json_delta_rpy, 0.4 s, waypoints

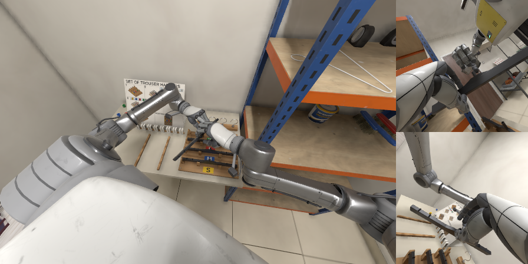R 412 211 1138, 12 62 -78, 11 77 63, 25, tips 15 30 134, 25 72 135, 7 71 135, -12 72 131. L 481 237 1091, -13 -76 -64, 11 63 -77, 7, tips 17 -34 122, 19 -67 122, 7 -48 68, -11 -46 60. Base. Head 33 51. Camera 119 43 1594, 53 34 -78, 55 -84 0

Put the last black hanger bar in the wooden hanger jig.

{"right": {"position": {"x": 6.4, "y": 30.7, "z": -38.7}, "rotation": {"roll": -0.4, "pitch": -1.3, "yaw": 0.5}, "thumb": {"thumb_x": 0.3, "thumb_y": -0.2, "thumb_z": 0.0}, "index": {"index_x": 0.0, "index_y": 0.5, "index_z": 0.0}, "ring": {"ring_x": 0.0, "ring_y": 0.3, "ring_z": 0.0}}, "left": {"position": {"x": 0.2, "y": 0.8, "z": -0.2}, "rotation": {"roll": 0.0, "pitch": 0.1, "yaw": 0.0}, "grip": 0.00, "thumb": {"thumb_x": 2.0, "thumb_y": -24.0, "thumb_z": -10.3}, "index": {"index_x": 4.5, "index_y": 21.7, "index_z": -11.8}, "middle": {"middle_x": 0.0, "middle_y": 0.5, "middle_z": 0.4}, "ring": {"ring_x": 0.0, "ring_y": 0.4, "ring_z": 0.1}}}
